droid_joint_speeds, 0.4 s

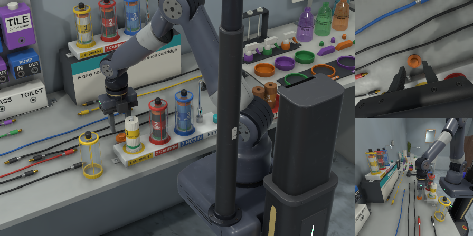R joints -30 38 94 0 48 -145, 434 212 852, 0 0 -100, -9 -100 0, 41. Torso joints 461. Base. Camera -965 821 1949, 70 -41 -58, -52 -86 -2

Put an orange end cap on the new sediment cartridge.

[0.00, 0.03, 0.01, 0.00, -0.03, 0.00, 0.63, 0.000, 0.000, 0.000, 0.000]
